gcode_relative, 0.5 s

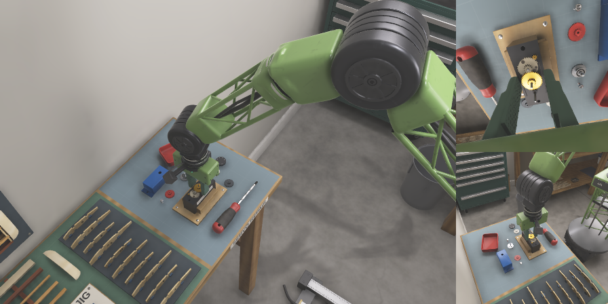R 915 -10 920, 0 0 -100, 97 -23 0, 33. Base. Camera 599 541 1886, 24 -57 -79, -93 -37 -1

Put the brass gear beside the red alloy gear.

G91 G1 X0.0 Y0.0 Z-0.5 A0.0 B0.0 C0.0 S0.3
